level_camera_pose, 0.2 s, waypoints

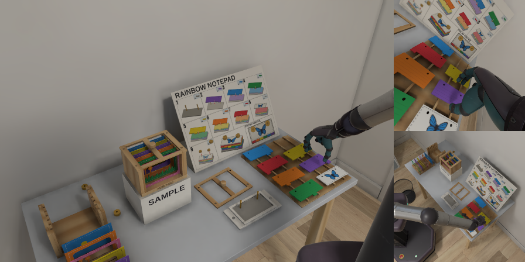R 422 750 925, 0 100 0, -57 0 82, 59, tips 15 10 125, 24 84 125, 6 84 125, -10 40 66, -22 39 60. Base. Camera 811, -1 57 82, 100 1 0
R605688481500600500443500582059t500500500i500500500m500500500r500500500l500500500 B500500500

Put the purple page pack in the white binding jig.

R605693481500600500443500582059l501500500
